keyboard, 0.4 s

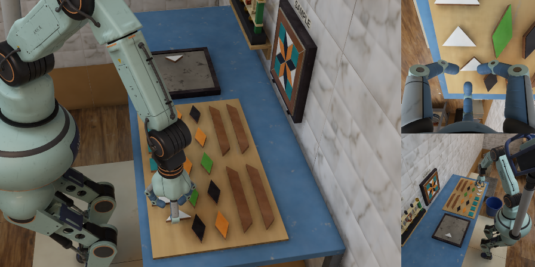R -63 959 730, 0 100 0, 94 0 -34, 37, tips 0 -26 133, 23 13 133, -23 13 133. Base. Camera 1003, 1 69 73, 100 -1 0

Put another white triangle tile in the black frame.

> d10 f15 w3 x1
